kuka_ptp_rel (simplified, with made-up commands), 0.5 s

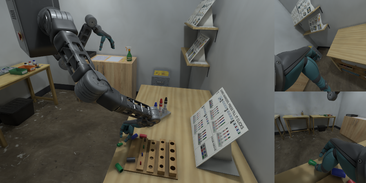R joints -7 52 -17 66 92 -91 -100, 207 -471 41, -49 2 -87, 3 100 1, 16, tips 15 25 124, 15 69 125, 6 43 74, -10 41 66. L joints 20 -7 -27 128 -15 -115 18, 454 70 420, 0 0 -100, -100 0 0, 96, tips 15 12 123, 21 -106 124, 4 -106 125, -13 -107 122. Torso joints 569. Camera -189 -1026 669, 59 67 -44, 76 -65 2

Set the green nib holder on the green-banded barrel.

R: PTP_REL {A1 -0.27, A2 -0.97, A3 -0.43, A4 -2.28, A5 -0.62, A6 0.94, A7 -2.18}
R: GRIP(14.9)
